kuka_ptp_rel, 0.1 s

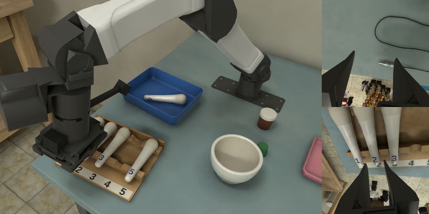R joints -20 47 55 69 96 -28, 484 -497 849, 11 -16 -98, -12 98 -17, 31. L joints 1 26 76 80 90 2, 398 293 909, -2 0 -100, -2 100 0, 75. Camera 692 -185 1278, -62 -40 -67, -56 83 2

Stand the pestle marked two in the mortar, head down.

R: PTP_REL {A1 0.01, A2 0.81, A3 0.00, A4 -0.75, A5 0.04, A6 0.00}
